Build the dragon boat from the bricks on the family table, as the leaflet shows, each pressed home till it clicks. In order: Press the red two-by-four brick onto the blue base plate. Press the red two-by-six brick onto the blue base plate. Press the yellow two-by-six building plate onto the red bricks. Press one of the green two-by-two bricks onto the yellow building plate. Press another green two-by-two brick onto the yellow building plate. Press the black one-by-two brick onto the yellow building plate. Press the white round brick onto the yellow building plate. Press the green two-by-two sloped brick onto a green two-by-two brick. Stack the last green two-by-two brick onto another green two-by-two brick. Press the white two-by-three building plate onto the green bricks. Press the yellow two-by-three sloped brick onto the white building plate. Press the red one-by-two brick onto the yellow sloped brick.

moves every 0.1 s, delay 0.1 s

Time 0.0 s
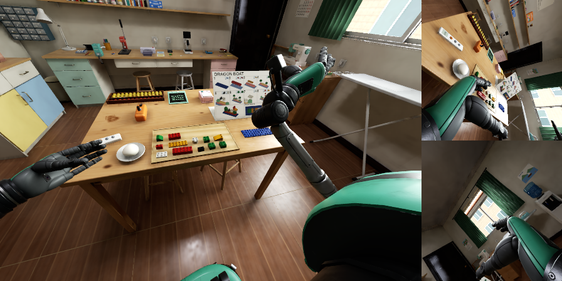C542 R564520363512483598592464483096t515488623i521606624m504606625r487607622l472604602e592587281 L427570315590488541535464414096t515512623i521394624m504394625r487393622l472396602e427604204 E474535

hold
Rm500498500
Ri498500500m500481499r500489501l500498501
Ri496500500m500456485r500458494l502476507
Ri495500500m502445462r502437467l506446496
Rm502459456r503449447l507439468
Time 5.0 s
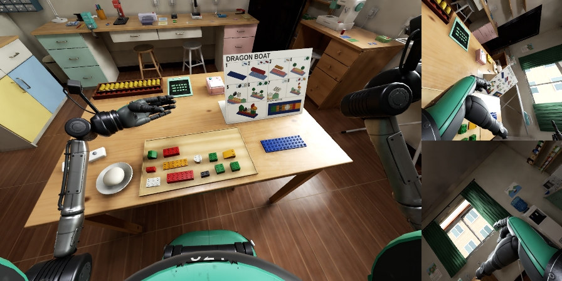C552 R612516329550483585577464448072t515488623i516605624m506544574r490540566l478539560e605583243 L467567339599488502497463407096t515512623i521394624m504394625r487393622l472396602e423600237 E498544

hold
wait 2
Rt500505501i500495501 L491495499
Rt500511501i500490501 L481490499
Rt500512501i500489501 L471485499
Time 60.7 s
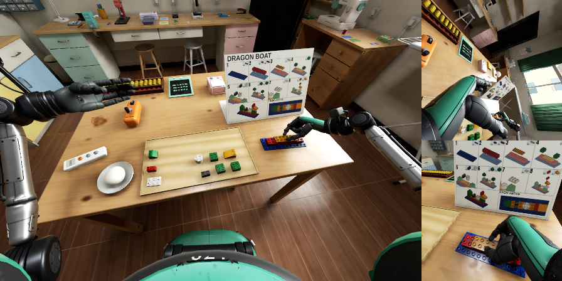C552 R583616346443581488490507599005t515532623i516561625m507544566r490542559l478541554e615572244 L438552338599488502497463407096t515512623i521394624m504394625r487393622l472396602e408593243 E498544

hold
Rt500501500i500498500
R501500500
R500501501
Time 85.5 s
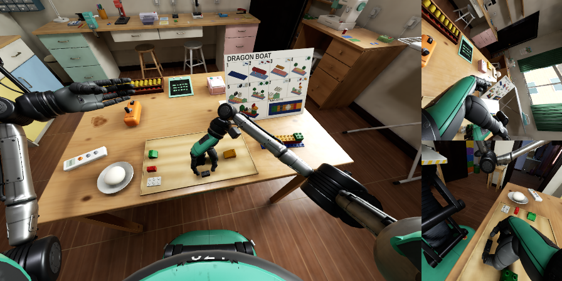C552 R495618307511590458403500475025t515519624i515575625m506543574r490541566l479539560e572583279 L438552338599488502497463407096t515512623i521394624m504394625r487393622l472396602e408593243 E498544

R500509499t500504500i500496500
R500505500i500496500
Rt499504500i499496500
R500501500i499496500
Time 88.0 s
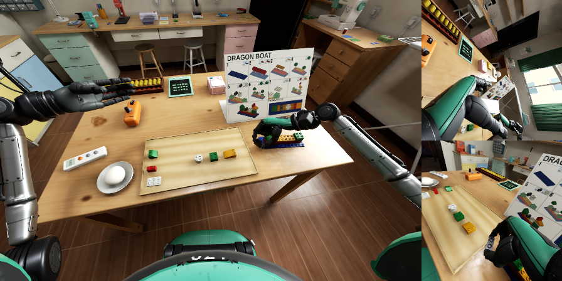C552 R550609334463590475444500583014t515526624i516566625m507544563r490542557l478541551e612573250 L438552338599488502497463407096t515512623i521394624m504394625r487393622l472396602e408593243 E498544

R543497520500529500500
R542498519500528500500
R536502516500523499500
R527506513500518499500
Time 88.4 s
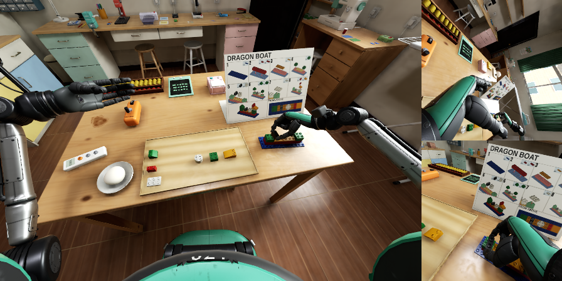C552 R568608343456589492482500598014t516526624i516566625m507545562r489542556l478542551e617568242 L438552338599488502497463407096t515512623i521394624m504394625r487393622l472396602e408593243 E498544

R516509508501510500500
R507511503
R502509501500501499500
R500505500
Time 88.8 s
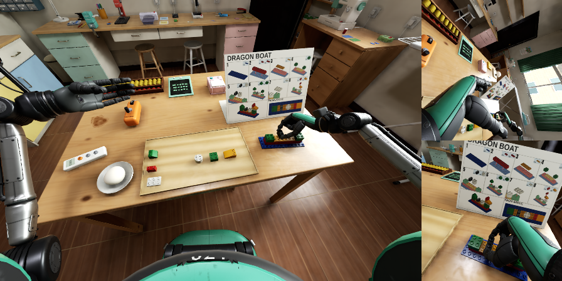C552 R575612346456590498495500600014t516526624i516566625m507545562r489542556l478542551e618568240 L438552338599488502497463407096t515512623i521394624m504394625r487393622l472396602e408593243 E498544

hold
hold
R500500500
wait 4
R500500500500499501500
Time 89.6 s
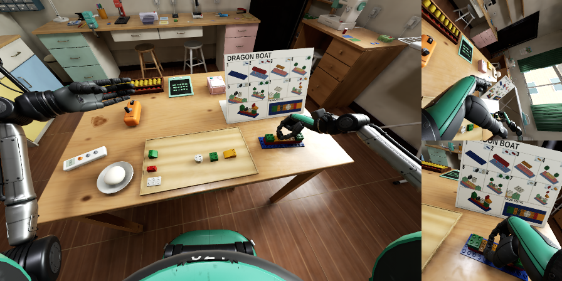C552 R575613346456590498495500600014t516526624i516566625m507545562r489542556l478542551e617568241 L438552338599488502497463407096t515512623i521394624m504394625r487393622l472396602e408593243 E498544

R501502501499499502500
R501503501
R500503500
R500503500
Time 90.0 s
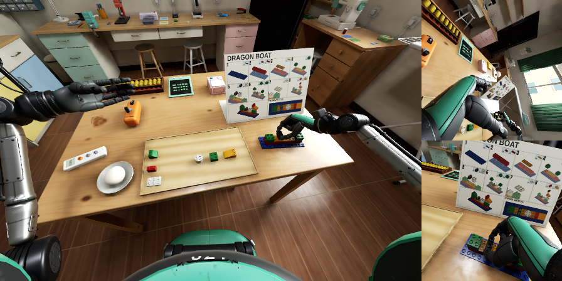C552 R575613346455589497494501600014t516526624i516566625m507545562r489542556l478542551e617569241 L438552338599488502497463407096t515512623i521394624m504394625r487393622l472396602e408593243 E498544

R500503500
R500502500
R501502500
R501503500
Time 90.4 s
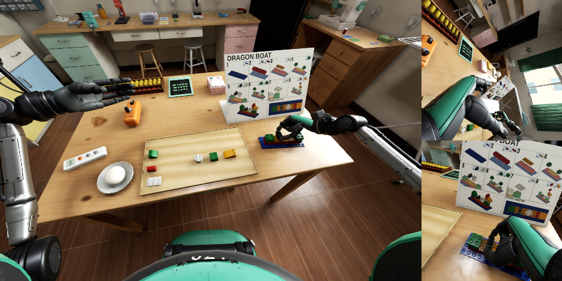C552 R575615346455589497494501600014t516526624i516566625m507545562r489542556l478542551e617570241 L438552338599488502497463407096t515512623i521394624m504394625r487393622l472396602e408593243 E498544

R500504499
R500505499
R500506499501500500500
R500508498502500500500
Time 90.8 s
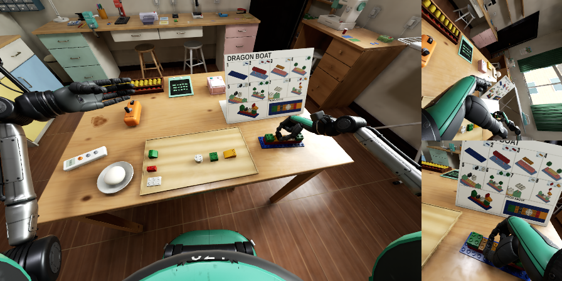C552 R575615346455589497494500600014t517527624i516566625m507545562r489542556l478542551e616570241 L438552338599488502497463407096t515512623i521394624m504394625r487393622l472396602e408593243 E498544

R500508498502500500500
R500508498
Rt502535485r500501500
hold
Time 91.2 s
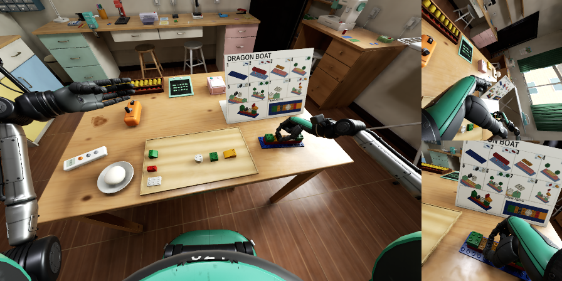C552 R575616347454589500495497600014t518527623i516566625m507545562r489542556l478542551e616570240 L438552338599488502497463407096t515512623i521394624m504394625r487393622l472396602e409593244 E498544

hold
R500505499t500519494i502480493
R500502500t501500500i500499500r500499500
R500501500t500499500i500501500
R500500500t500499500i500501500
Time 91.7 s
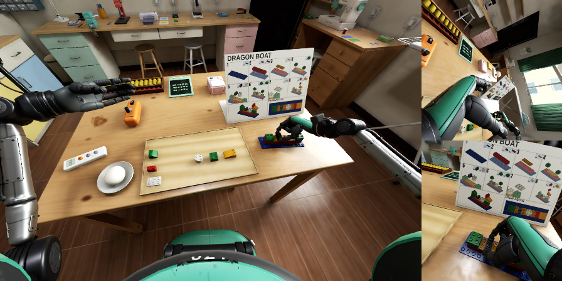C552 R575616346455589499494498600016t518525624i516568626m507545562r490543556l478542551e616570240 L438552338599488502497463407096t515512623i521394624m504394625r487393622l472396602e409593243 E498544

R499499499t500499500i500502500
R499497499
R498492499t499493500i500506500m500499503r500499502l500499502
R495487499t499494500m500498507r500497503l500499503
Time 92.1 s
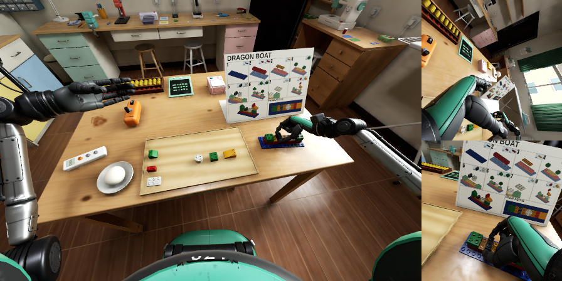C552 R575615346455589499495498600019t518524624i516570626m507545562r490542556l478542551e616570240 L438552338599488502497463407096t515512623i521394624m504394625r487393622l472396602e408593243 E498544

R484486496500498501500t498496501i499504500m500499508r500499506l501498505
R472489493500496502500i499501500m500499507l501499503
R461494490499494503500m500500505r500500503l501498504
R455498488499493504500r500500502
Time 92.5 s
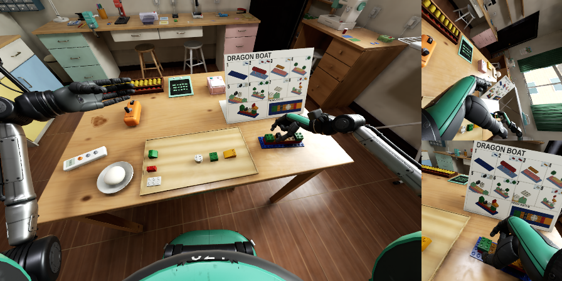C552 R566610344453588497491498600026t516518625i515575626m507543571r490541562l478540556e617569240 L438552338599488502497463407096t515512623i521394624m504394625r487393622l472396602e408593243 E498544

R452500488499493504500r500500502l501499503
R451502487499493504500m500500501r500500502l500500502
R451501487499492504500r500500502
R452501487499492504500t499500500
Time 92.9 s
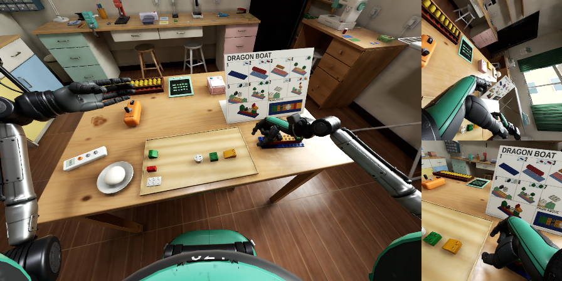C552 R545611338449585491480499598026t516519625i515575626m507543574r490540565l479539559e613575243 L438552338599488502497463407096t515512623i521394624m504394625r487393622l472396602e408593243 E498544

R452501488498492504500r500500501
R451502488498493504500
R451502488498493504500
R451502487498493504500
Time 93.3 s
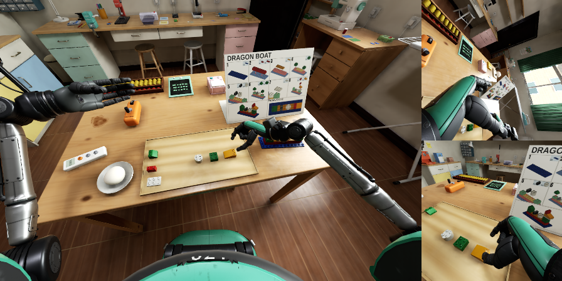C552 R523611333446582482469500595026t515519625i515575626m507543574r490540566l478539559e605581248 L438552338599488502497463407096t515512623i521394624m504394625r487393622l472396602e408593243 E498544

R452502488499492504500
R453502488499492504500
R459503489498494503500
R467504491498495503500
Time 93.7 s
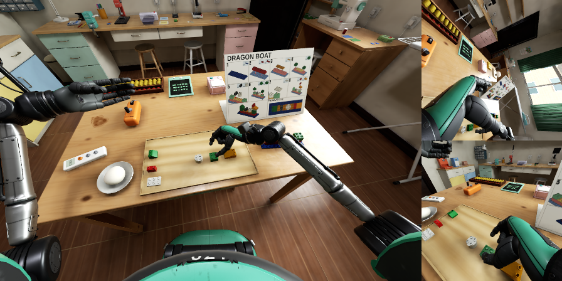C552 R502612327444578474458500591026t515519625i515575626m507543574r490540566l478539559e595588253 L438552338599488502497463407096t515512623i521394624m504394625r487393622l472396602e408593243 E498544

R478506494
R487506497500499501500
R495504499
hold
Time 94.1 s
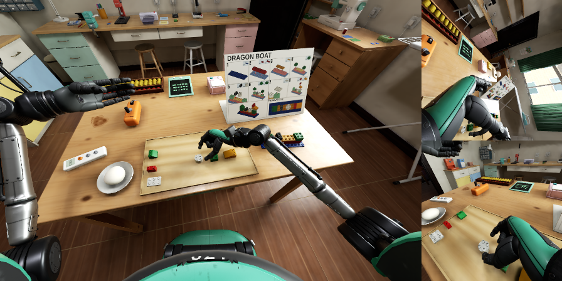C552 R494614325443577471455500589026t515519625i515575626m507543574r490540566l478539559e589591255 L438552338599488502497463407096t515512623i521394624m504394625r487393622l472396602e408593243 E498544

hold
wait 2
R495501497
R490504494500501500500
R489509494
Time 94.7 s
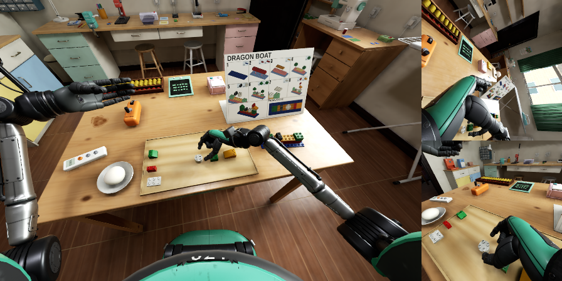C552 R493615325443577471455500589026t515519625i515575626m507543574r490540566l478539559e588591255 L438552338599488502497463407096t515512623i521394624m504394625r487393622l472396602e408593243 E498544

R491512495500501500500
R495512497500501500500
R499511498t500504500i500496500
R500508500t500506500i500494500
